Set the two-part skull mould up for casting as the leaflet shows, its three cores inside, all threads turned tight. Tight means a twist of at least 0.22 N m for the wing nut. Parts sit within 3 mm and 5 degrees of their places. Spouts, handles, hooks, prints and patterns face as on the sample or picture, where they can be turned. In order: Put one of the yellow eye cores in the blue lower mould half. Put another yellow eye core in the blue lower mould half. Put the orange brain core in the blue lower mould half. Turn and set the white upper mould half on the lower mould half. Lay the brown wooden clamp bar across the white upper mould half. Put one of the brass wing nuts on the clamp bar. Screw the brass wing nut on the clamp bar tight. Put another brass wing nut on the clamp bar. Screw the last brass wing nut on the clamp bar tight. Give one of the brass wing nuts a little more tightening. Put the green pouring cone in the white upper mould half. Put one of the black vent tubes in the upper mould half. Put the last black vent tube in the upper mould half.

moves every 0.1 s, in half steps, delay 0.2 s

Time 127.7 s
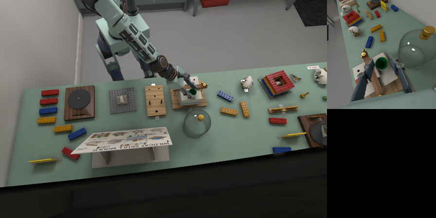C568 R549720363568573491486500401053e444611401

R500490500
R497478499500500500469
R490464499
R479454497499500503500
R457462496501498506500
R436476493501498509500
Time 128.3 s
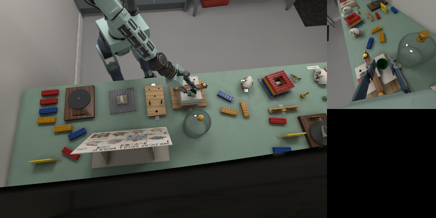C568 R547714362567573490486500401036e444608405

R417498488502500511500
R407516487502500511500
R406532490503500512500
R405544488501500513500
R407550487502498515500
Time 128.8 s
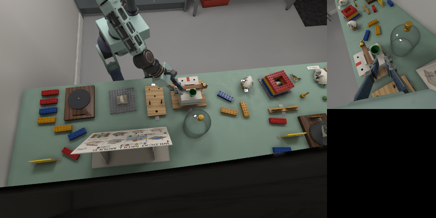C568 R527712360561579491487500401022e441601416

R410552488502498515500e480510487
R411554490501500513500
R411554490501500513500
R425544490502500511500
R442534494501500509500
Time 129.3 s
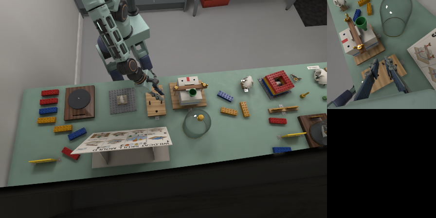C568 R503726357551586493487500401022e435602414

R457524496
R475514497
R490506499501500502500
R497502499
hold
